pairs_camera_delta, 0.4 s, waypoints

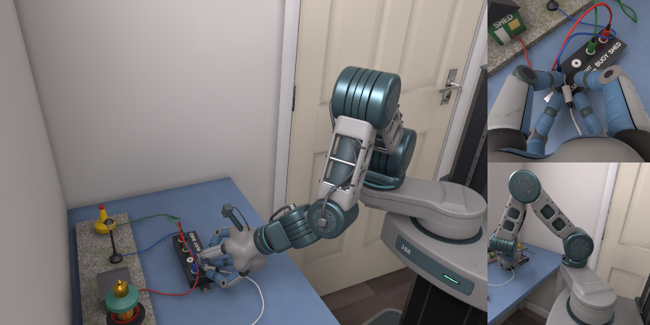R -76 231 911, -72 41 55, 68 25 69, 27, tips 0 -24 157, 24 0 158, 0 23 157, -23 0 157. Camera 699, 1 -87 -48

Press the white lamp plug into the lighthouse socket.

position x=+12 y=+12 z=+0 rotation rx=+1.7 ry=-1.2 rz=+2.9 grip=+2 thumb thumb_x=+0 thumb_y=+0 thumb_z=+0 index index_x=+0 index_y=+0 index_z=+0 middle middle_x=+0 middle_y=+2 middle_z=+1 ring ring_x=-2 ring_y=+0 ring_z=+1
